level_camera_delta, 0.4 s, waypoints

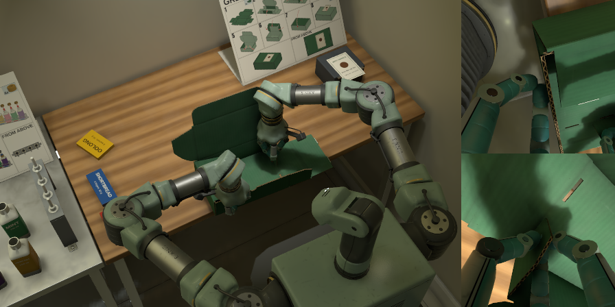R 71 1419 1059, 5 100 -7, -86 1 -52, 0, tips 0 -5 145, 4 7 146, -5 6 145. L -47 1417 883, 6 98 18, -66 -10 74, 73, tips 0 120 119, 8 -4 147, -3 1 144. Base. Camera 2262, -3 80 60, 100 4 0

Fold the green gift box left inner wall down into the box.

R499502500500500500543t500529478i467476464m533478465 L503504497486499505486t500495506i498501499m500501500 B500500500
